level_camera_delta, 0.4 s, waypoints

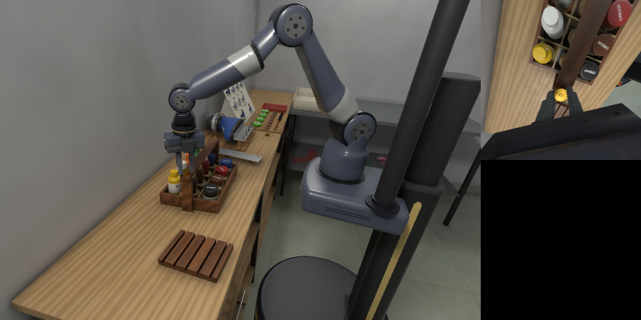R -149 406 725, 0 100 0, 90 0 43, 24. Base. Camera 564, 2 45 89, 100 -5 0

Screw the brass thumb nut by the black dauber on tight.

R501500499500559500476 B500499500
